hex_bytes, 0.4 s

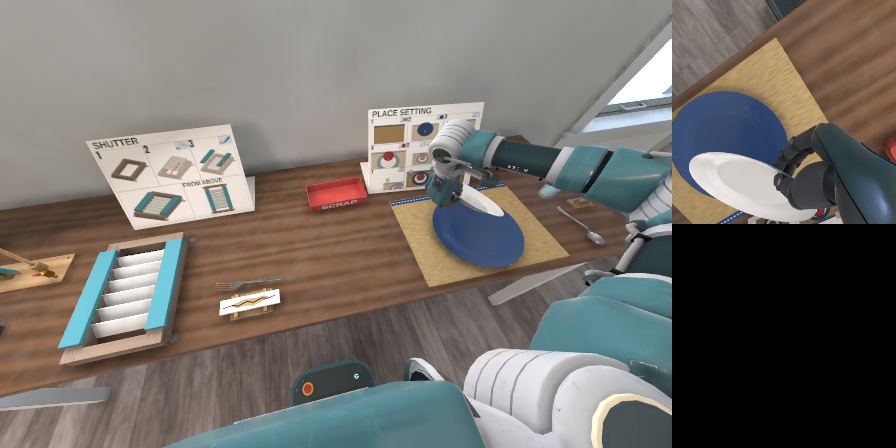R 345 475 438, 75 53 40, -44 85 -29, 0, tips 16 46 122, 23 61 124, 6 62 124, -10 43 56, -22 42 51. Base. Camera 669, 0 82 58, 100 0 0

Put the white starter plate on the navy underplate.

9CE8ADB2681AA839FCFFF800800800800800800800800800800800800800800800800800800
